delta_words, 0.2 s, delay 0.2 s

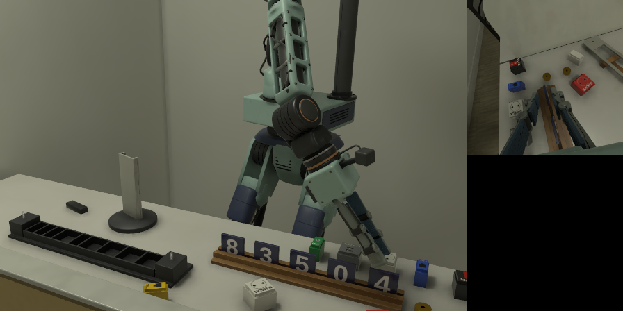R 260 417 706, 52 81 -26, -44 0 -90, 28. Base. Camera 515, 0 32 95, 100 0 0

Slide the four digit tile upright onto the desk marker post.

R left 3 down 23 ccw 1 B500500500
